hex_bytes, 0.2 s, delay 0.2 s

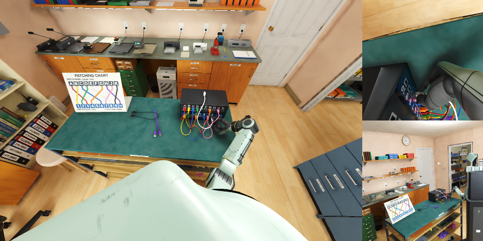R 237 690 542, -64 11 76, -9 97 -21, 0, tips 19 42 148, 22 68 150, 9 54 76, -13 52 68. Base. Head 59 52. Camera 1606, 0 79 62, 100 0 0

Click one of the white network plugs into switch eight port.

81A7FF81A81B7FB7CAFFF800800800800800800800800800800800800800800800800800
